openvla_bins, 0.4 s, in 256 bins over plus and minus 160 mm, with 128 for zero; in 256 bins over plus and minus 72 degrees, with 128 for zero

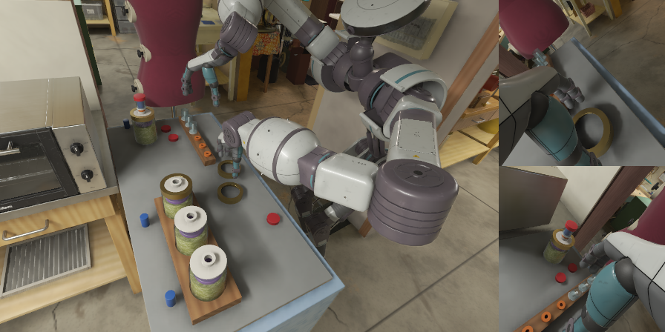R -164 -243 900, -12 76 64, -84 -42 34, 103, tips 21 -4 153, 33 120 155, 9 120 155. L -73 -13 964, -11 76 64, 39 63 -67, 102, tips 21 3 153, 34 -119 155, 9 -119 155. Camera 673, 11 -76 -64

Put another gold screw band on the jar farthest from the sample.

128 128 128 128 128 128 223 128 128 128 128 128 128 128 128 128 127 139 138 128 128 128 196 128 123 128 128 133 128 128 133 128
